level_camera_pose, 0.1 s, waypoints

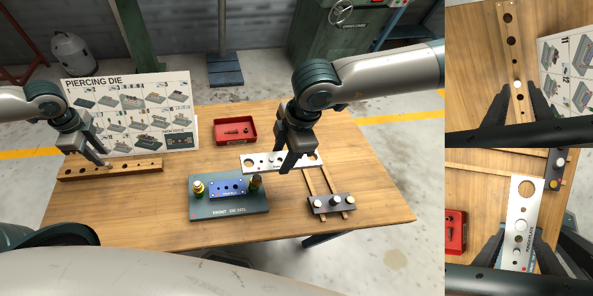R 165 495 291, 1 100 0, 11 0 -99, 58. L -410 587 355, 0 100 0, -12 0 99, 38. Base. Head 12 56. Camera 689, 0 83 56, 100 0 0
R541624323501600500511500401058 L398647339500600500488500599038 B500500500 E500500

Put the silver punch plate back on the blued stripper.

R514621318500600500510500401047 E500499
